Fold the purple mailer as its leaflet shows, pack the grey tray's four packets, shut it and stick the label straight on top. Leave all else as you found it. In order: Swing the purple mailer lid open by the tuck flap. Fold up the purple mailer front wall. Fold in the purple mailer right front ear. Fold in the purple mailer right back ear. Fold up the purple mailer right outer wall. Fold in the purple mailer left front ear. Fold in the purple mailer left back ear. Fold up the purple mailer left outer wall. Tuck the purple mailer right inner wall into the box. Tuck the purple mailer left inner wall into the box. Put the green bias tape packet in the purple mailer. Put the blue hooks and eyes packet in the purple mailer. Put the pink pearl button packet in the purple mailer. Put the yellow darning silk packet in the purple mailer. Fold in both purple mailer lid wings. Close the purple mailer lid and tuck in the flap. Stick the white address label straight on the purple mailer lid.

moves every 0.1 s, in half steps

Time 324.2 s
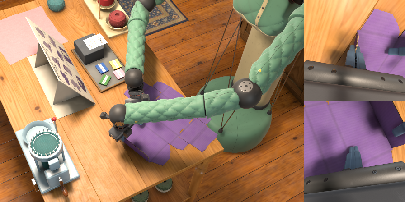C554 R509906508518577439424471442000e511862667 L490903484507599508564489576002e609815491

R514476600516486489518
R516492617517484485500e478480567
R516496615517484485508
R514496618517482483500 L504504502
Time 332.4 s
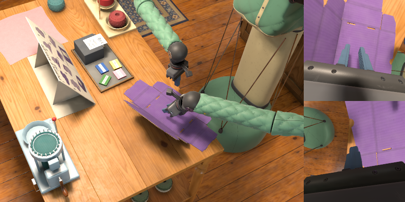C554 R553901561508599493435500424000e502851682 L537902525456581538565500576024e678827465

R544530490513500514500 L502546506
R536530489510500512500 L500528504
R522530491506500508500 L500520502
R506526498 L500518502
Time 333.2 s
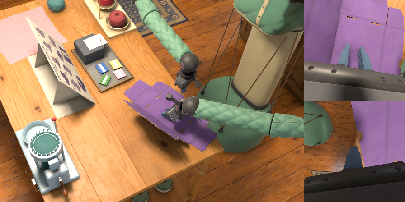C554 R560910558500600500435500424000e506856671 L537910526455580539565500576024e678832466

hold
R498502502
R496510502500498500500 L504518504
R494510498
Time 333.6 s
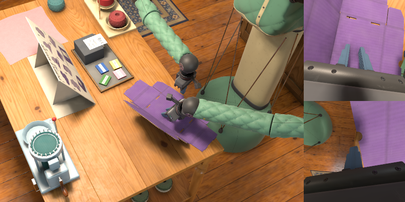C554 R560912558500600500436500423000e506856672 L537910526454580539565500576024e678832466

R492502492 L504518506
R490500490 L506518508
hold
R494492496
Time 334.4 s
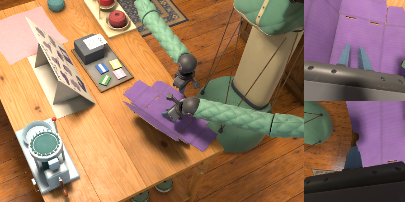C554 R558908556501600502436502423000e505854670 L537909526454580538565501576023e678832466

R483468483
R483468481
R481470477
R469476471488500492500
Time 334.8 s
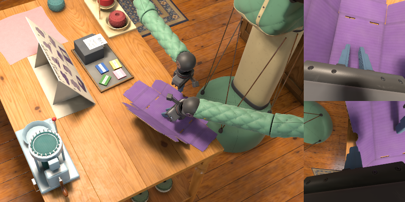C554 R555901553501600502436502423000e504851667 L537910525454580538565501576022e678832466

R455480464479500483500
R449490464475502475500
R449490468473502473500
R455500472477500477500 L506518510
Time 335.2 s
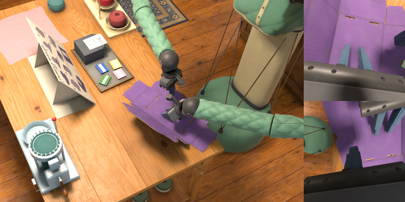C554 R544900545519597485436501423000e503852674 L537910526454580538565501576023e678832466

R465510477485500487500
R479510483492500492500
R494502494
R515490523e497496514
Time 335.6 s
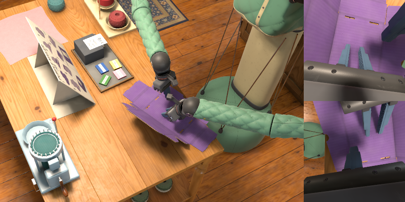C554 R541901542524595481436501423000e504854676 L537910526454580538565501576023e678832466

R532480553
R539486577
R539500585
R526504561
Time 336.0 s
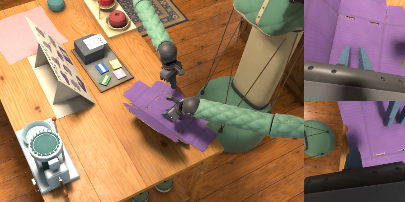C554 R549900558523595480436500423000e503854688 L538910526454580538565501576023e678831466

R511500528
hold
R500500500
hold
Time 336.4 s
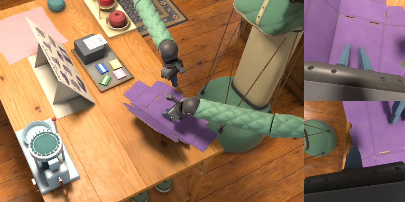C554 R550900559524595481436500423000e504854691 L538910526454580538565501576023e678832466

hold
R520502501508500510500
R538508499515498519500 L504518510
R548510496519498523500
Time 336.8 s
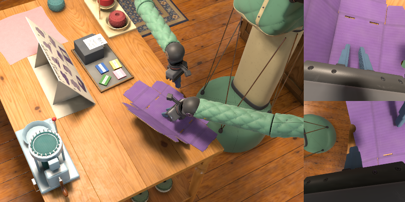C554 R554902559515598487436500423000e504854685 L538910526454580538565501576023e679832466

R540514499519498523500
R528526499519498523500
R512538500517500519500 L506520510
R500530498510500512500
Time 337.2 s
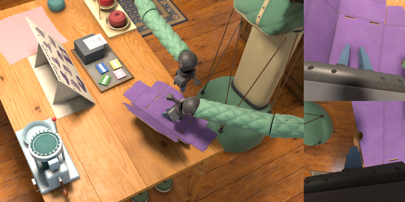C554 R559908558501600500437500423000e505855673 L538910526454580538565501576023e678832466

R494516496
R494504494
R492498490 L506520512
R490490488
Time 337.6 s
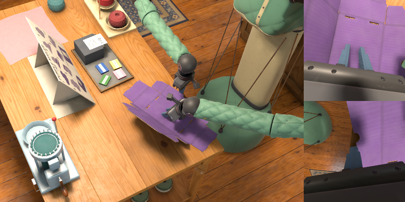C554 R558909556500600501437501422000e506855670 L538910526454580538565501576023e679832466

R488484488
R487480486
R485476483
R483476481
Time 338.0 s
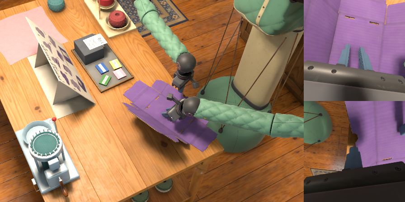C554 R556905554500600502437502422000e505853668 L538910526454580538565501576023e679832466

R479476479496500500500
R473476475490500494500
R465476471486500489500
R459488471481500483500
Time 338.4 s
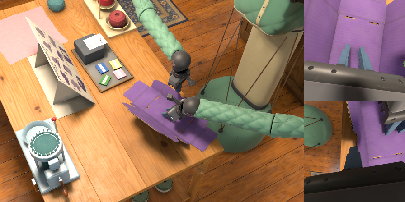C554 R552899549507600496437501422000e504851668 L538910526454580538565501576023e678832466

R455498474479500479500
R457500476481500479500
R461502475483502483500
R465508479485502487500
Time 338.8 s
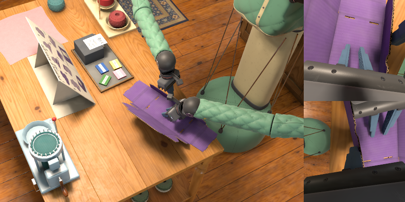C554 R544900543521596484437501423000e504853674 L538910526454580538565501576023e679832466

R471512483490500492500
R482508491
R494500502
R513488530e495494518
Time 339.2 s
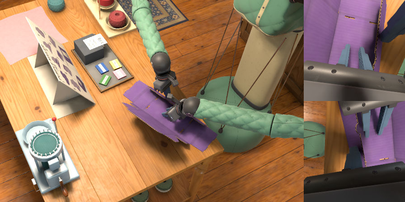C554 R541901541524595481437500422000e505855676 L538910526454580538565501576023e679832466

R528482557e491494540
R537490581
R535500585
R524502559
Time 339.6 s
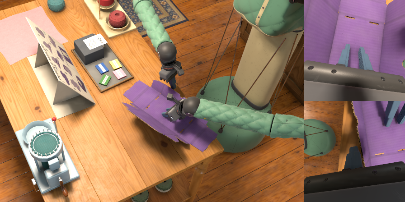C554 R548900557523595480437499423000e504854688 L538910526454580538565501576023e679832466

R511500522
hold
hold
R463514525488506506500
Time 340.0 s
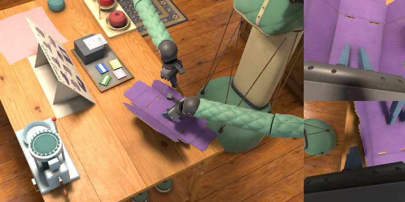C554 R549900558523595480437499423000e504854690 L538910526454580538565501576023e679832466

R426528547475510515500
R408532555469512517500
R415520541473510517500
R434500506484506511500
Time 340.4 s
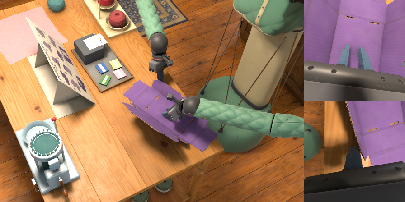C554 R530906567510591461433477430000e505853712 L538910526454580538565501576023e679832466

R455480472
R476472449
R492472444
R508476446
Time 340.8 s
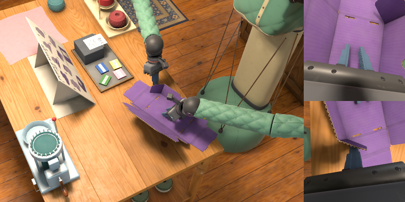C554 R526901557509591460432476430000e504852705 L538910526454580538565501576023e679832466

R522480447
R534490457
R533498473
R490502500498500496500
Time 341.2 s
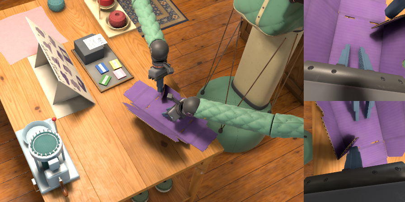C554 R532900549509591460432476430000e504855695 L538910526454580538565501576023e679832466

R439504524498498490500
R407510531495496482500
R399514522495494476500
R402512494495492470500
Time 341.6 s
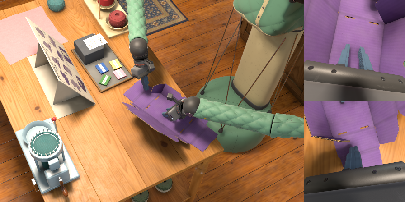C554 R512902553524588458432484428000e503852702 L538910526454580538565501576023e679832466

R409508463497490468500
R414506443497488468500
R419502431497488470500e500506390
R441504422497492478500e504502380
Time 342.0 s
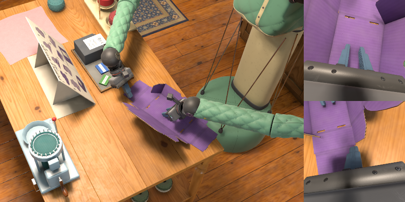C554 R494904541546579459436498423000e503853688 L538910526454580538565501576023e679832466

R465508413500496488500
R505524426500500496500
R538534451498502502500
R544512492492508506500
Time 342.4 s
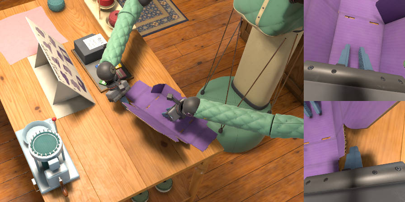C554 R496909527549577459436499423000e506855671 L538910526454580539565501576023e679832466

R531478527488514510500
R528464541486516513500
R537462535485518515500
R545466520483518515500
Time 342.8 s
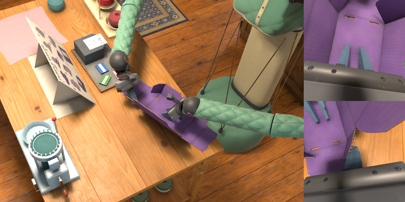C554 R503902533536576445428485432000e506857686 L538910526454580538565501576023e679832466

R550470506481518515500e508510546
R554478490482516513500
R553486478486514509500
R547498466
